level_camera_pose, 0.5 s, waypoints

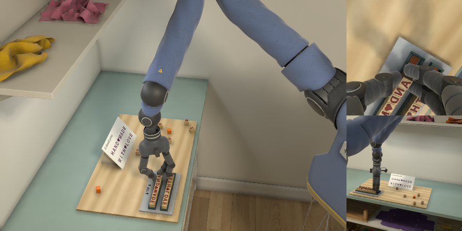R -47 1074 1173, 10 100 -1, 95 -9 30, 6, tips 0 -15 176, 15 8 176, -15 17 178. Base. Camera 1920, 0 57 82, 100 -1 0
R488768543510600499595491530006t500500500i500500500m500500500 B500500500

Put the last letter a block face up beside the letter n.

R488768543510600499595491530013t500497500i500504500m500504500
